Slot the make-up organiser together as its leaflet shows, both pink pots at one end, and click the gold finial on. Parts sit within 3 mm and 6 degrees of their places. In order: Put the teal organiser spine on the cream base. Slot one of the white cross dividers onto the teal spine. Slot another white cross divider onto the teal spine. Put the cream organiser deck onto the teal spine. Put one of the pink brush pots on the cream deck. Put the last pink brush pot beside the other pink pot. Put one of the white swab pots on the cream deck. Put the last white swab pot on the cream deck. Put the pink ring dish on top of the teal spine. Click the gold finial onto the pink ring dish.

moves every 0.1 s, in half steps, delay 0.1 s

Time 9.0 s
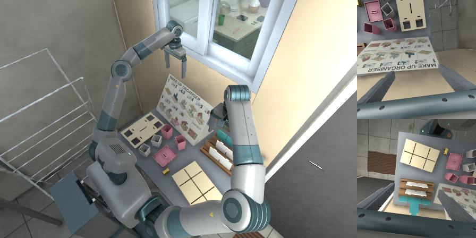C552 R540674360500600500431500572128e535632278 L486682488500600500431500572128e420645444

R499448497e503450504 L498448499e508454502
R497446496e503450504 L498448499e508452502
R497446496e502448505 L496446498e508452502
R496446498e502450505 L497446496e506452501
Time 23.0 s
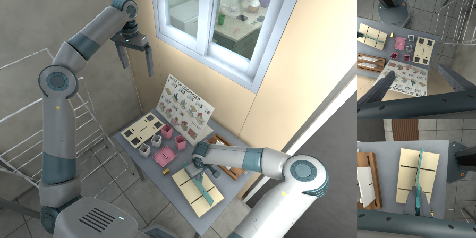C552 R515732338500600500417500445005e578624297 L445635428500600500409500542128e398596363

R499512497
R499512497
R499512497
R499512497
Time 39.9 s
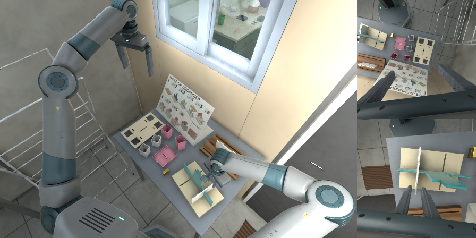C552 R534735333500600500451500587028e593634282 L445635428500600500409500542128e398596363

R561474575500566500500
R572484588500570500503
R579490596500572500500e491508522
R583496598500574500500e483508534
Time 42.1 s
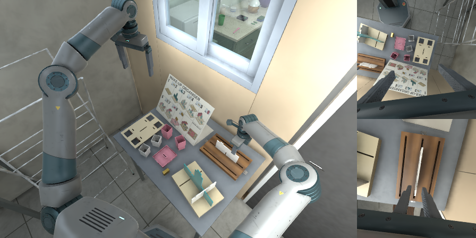C552 R571739379500600500572500569031e584642299 L445635428500600500409500542128e397596363

R498554499
R498558499
R498550499
R497536496
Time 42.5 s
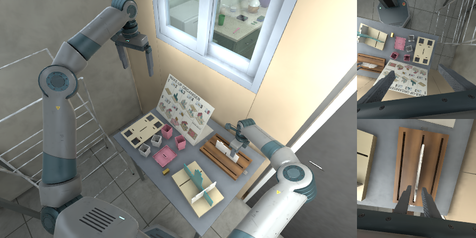C552 R571748379500600500572501569031e584647301 L445635428500600500409500542128e398596363

R499522497e495516511
R499510497e494506508
hold
hold
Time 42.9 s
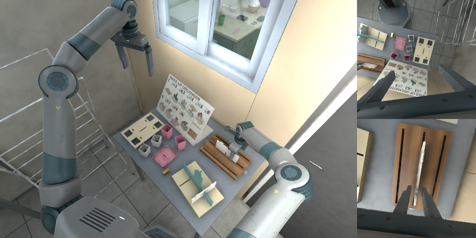C552 R571752379500600500572500569031e584649302 L445635428500600500409500542128e397596363

R499498497500500500470
hold
hold
hold
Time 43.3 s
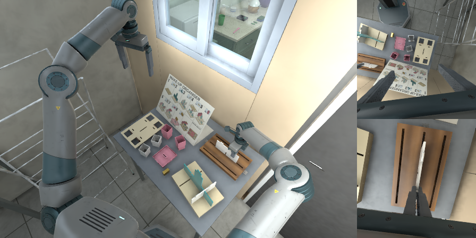C552 R571752379500600500572500569005e584649302 L445635428500600500409500542128e398596363

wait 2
R499482497 L498512499500504500500
R497464496 L498532504500506500491e490528524
R493436496501492498500 L498568513500510500500e470548541
R486418493500480500500 L496600521500512500491
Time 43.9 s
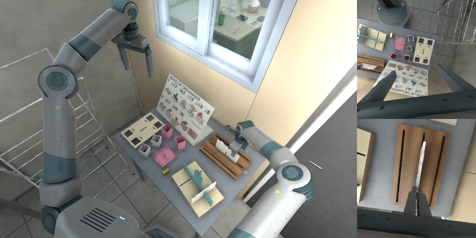C552 R571749379500600500572500569005e584648301 L446638429500600500410500545119e396597364

R459412484500460500500 L498628526500512500500
R433416469500442500500 L499642529501512498492
R406424455500430500500e495452484 L502650528501512498500e476566544
R392428448499426502500e490452488 L500652527501512498492e478578547
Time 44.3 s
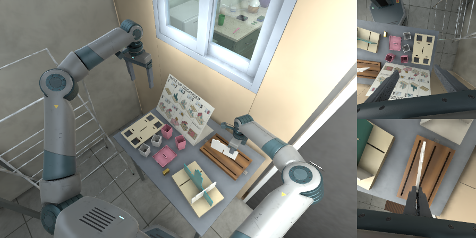C552 R563734376501600500552499586005e585640298 L446661434499600500414500551103e389607372

R382432445499424502500 L500652527500512500500
R379438443499424502500 L501652530501512498493
R377450442500424500500 L500652531501512498500
R379464443497424501500 L501652530501512498492e506578537
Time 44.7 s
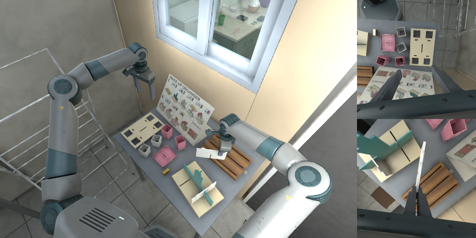C552 R543723367500600501508499600005e583631295 L446688440500600500418500557088e385620379

R384486446497426501500 L501652530500512500500
R393506451497428501500e473498531 L502650528500512500492
R417522460499436502500e478508531 L503652529503512499500
R440526472499448502500 L503652529503512499493
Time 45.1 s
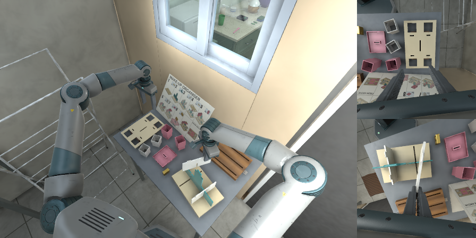C552 R523721358501600500464500593005e579627298 L446715445499600499423500563072e386634385

R466526483499464502500 L502648528503512499500e532590525
R483524489499480502500 L501642525503512499497e536590522
L501622521503512499500e534582517
R500506496 L502602514503510499500e529574513
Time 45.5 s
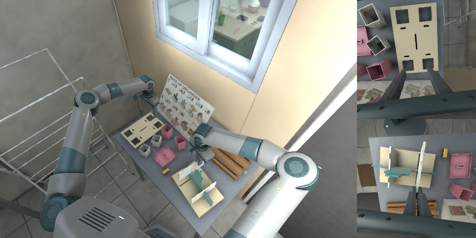C552 R517726355500600500445500584005e577629301 L446742451500600499427500569062e390649390

L501570507503508499500e524556510
L499546502e519540507
L500520500e513524505
L499508497500500500500e511516501
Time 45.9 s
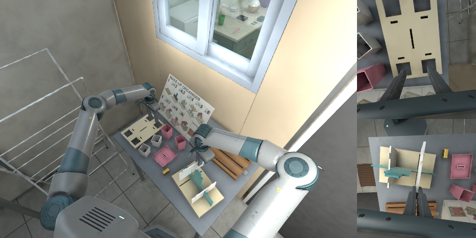C552 R517726355500600500445500583005e577630301 L447755452500600500431500572062e393659391

Le511510501
hold
hold
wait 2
L500496496
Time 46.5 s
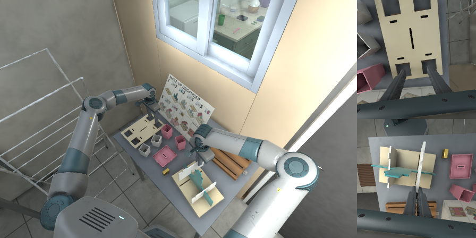C552 R517726355500600500445500584005e577630301 L447755452500600500431500572062e393660391

L501494494
hold
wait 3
R501500498500498500500
R501504498
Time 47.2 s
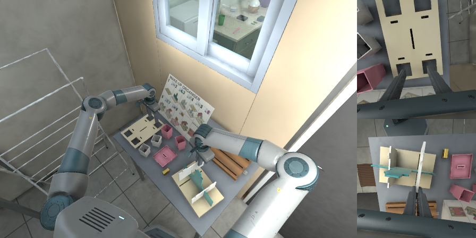C552 R517726355500600500445500584005e577630301 L447755452500600500431500572062e393659391

R501508498
R500510496
R500510496
R500510496
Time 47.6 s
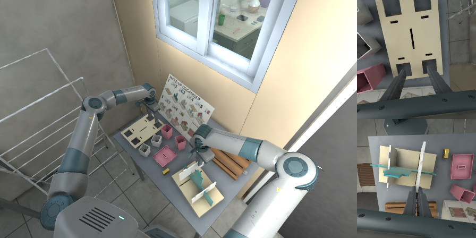C552 R517728355500600500444500583005e577631302 L447755452500600500431500572062e393659391

R501512498
R501512498
R501512498
R499512497
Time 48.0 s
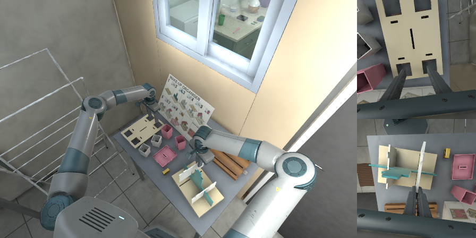C552 R517730355500600500444500583005e577632303 L447755452500600500431500572062e393659391

R499512497
R499512497
R499512497
R501512498
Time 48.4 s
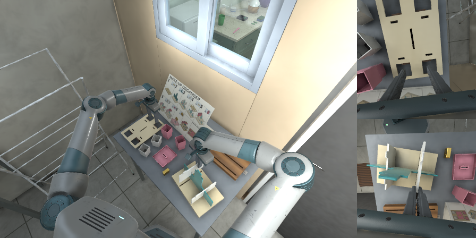C552 R517733355500600499444500583005e577634303 L447755452500600500431500572062e393659391

R501512498
R501512498
R499512497
R500512496
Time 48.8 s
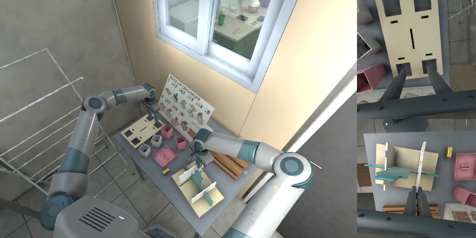C552 R517735355500600500444500583005e577635304 L447755452500600500431500572062e393659391

R500512496
R499512497
R501512498
R501512498
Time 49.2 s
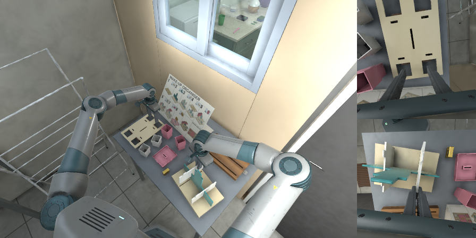C552 R517738355500600500444500583005e577637305 L447755452500600500431500572062e393659391

R501512498
R499512497
R499512497
R499512497
